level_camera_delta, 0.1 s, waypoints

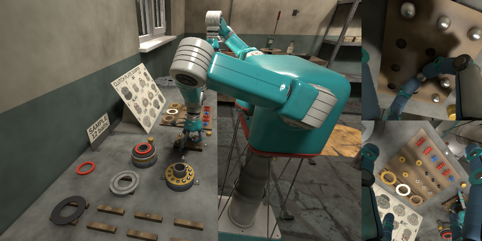R 163 214 992, 0 100 0, -12 0 -99, 126, tips 0 -72 123, 71 0 123, 0 71 123, -71 0 123. L 57 500 655, 0 100 0, -80 0 60, 9, tips 0 11 110, 94 0 111, 0 -11 111, -93 0 112. Camera 1366, 0 51 86, 100 -1 0

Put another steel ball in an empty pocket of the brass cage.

R500501500500500499500i501500500m500501500r499500500 L500499500500500499491t500498499i498500501m500504497r501500501
